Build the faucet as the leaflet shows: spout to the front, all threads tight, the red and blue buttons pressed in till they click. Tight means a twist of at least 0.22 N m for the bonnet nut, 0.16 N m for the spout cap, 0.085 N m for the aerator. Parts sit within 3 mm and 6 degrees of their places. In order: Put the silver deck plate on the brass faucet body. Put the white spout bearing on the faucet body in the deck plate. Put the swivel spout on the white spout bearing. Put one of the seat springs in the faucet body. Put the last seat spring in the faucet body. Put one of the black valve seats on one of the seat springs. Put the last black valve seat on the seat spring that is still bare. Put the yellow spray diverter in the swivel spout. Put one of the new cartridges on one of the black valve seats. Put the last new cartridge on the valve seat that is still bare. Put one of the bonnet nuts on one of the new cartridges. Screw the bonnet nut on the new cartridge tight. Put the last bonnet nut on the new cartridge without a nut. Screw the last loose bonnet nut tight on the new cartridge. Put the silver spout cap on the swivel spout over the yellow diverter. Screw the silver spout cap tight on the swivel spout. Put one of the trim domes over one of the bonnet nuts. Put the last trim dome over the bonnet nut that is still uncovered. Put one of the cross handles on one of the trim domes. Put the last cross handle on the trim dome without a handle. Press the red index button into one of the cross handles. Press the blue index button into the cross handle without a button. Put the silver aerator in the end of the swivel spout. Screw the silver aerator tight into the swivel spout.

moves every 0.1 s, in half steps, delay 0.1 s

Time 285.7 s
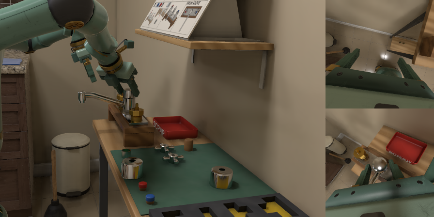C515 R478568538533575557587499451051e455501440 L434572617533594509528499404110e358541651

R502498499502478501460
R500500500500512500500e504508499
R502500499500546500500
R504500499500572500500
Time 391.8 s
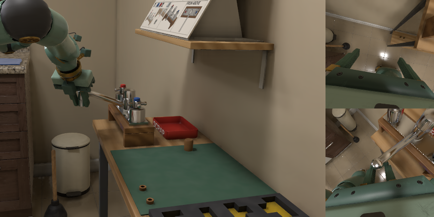C515 R442576527508583556599501485029e436508428 L415572608533594509528499404110e339541643

R502498499502508499500
R500500500498536501500
R500500500498562501500e504496522
R502500499500580500500e507492540
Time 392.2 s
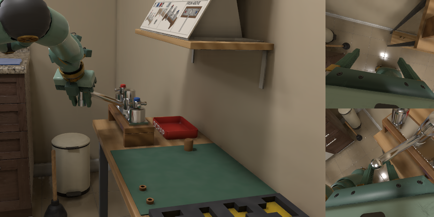C515 R443576527510582556598500482035e436507428 L415572608533594509528499404110e339541643

R502500499499592498500
R502498499499606498500
R502498499499616498500e503472630
R502498499499618498500
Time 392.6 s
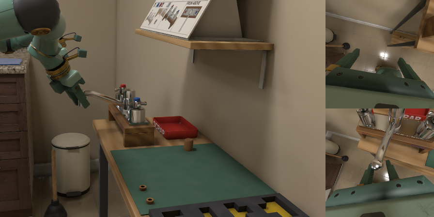C515 R443576527543583537565500424035e438504442 L415572608532594509528499404110e339541642

R499498498499618498500
R497498497498620499500
R495500497498616501500
R494500500498604501500
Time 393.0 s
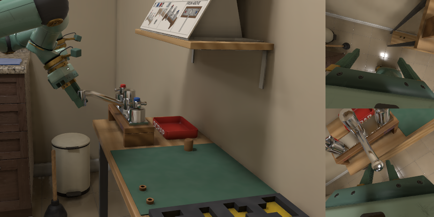C515 R444576527556582489481500402035e435502470 L415572608533594509528499404110e339541643

R496500499498584501465
R498498499500552500500
hold
R499500496500482500500
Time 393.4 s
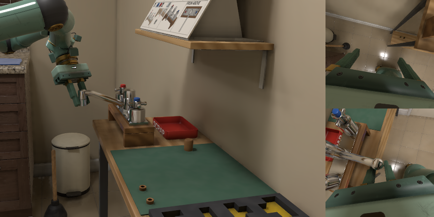C515 R443576527539582458427500432025e431505483 L415572608533594509528499404110e339541643

R501498498500446500500
R500498500500412500500
R501498504500390500500
R502498501498384501500
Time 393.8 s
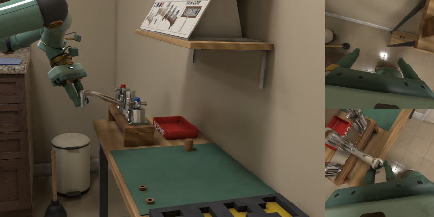C515 R443576527552582475456500410025e433503476 L414572608533594509528499404110e339541643

R502500501499382502500
R501500504501382502500
R501500504501382502500e509524358
R501500502500382500500
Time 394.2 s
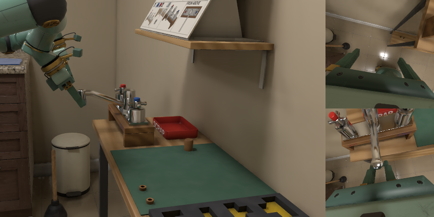C515 R443576527552582524543500410025e438502452 L415572608533594509528499404110e339541643

R500498500502388499500e485510400
R500498500502406501500
R501498502502424501500
R501498502502444499500
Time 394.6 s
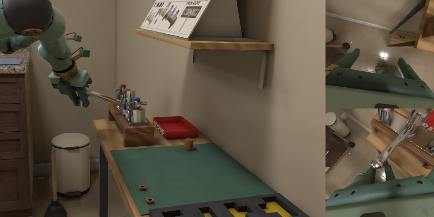C515 R443576527517583553595500469025e436505430 L415572608533594509528499404110e339541643

R501498502502466499500
R501498502502482499500
hold
hold
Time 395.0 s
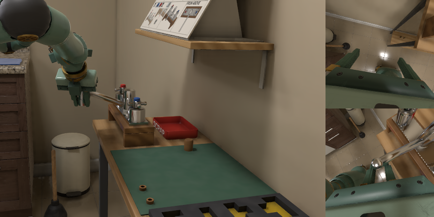C515 R443576527501582557600500498025e436507428 L415572608533594509528499404110e339541643

R498498501501500502515
R498498501501502502511
R500500500500508500500
R500500500500524500500
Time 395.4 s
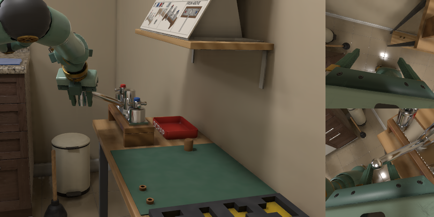C515 R443576527501582557600501498035e436507428 L415572608533594509528499404110e339541643

R499500498500544500500
R499500498500564500500
R500498500500580500500
R502498501499592498500
